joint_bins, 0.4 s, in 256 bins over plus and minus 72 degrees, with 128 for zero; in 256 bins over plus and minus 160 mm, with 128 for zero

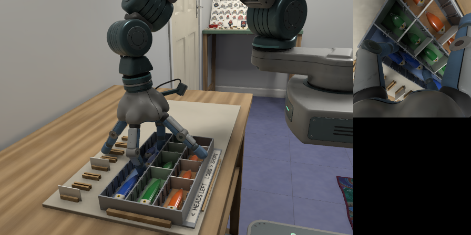R joints 15 -62 40 99 -7 44 -36, 465 264 31, -11 1 -99, 5 100 0, 84, tips 0 -52 157, 119 0 143, 0 51 157, -120 0 142. Torso joints 572. Base. Camera 235 796 370, 28 -88 -39, -96 -29 -4

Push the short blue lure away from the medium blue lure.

128 129 119 128 127 137 129 122 128 133 128 131 128 126 128 123 128 126 128 126 128 128 128 128
